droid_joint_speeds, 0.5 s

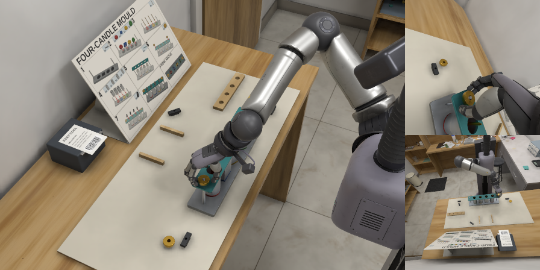R joints 129 25 60 120 -102 -48 74, 438 63 122, 0 -1 -100, 88 47 -1, 33, tips 12 16 105, 20 62 105, 5 62 106, -8 34 51. Torso joints 683. Base. Camera 123 739 1063, 30 -63 -72, -90 -43 0

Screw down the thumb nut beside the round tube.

[-0.66, 0.23, 0.55, -0.49, 1.23, -0.19, -2.85, 0.59, 0.000, 0.000, 0.000, 0.000, 0.000, 0.000, 0.000, 0.000, 0.000, 0.000, 0.001, 0.006, 0.002, 0.000, 0.000, 0.000]
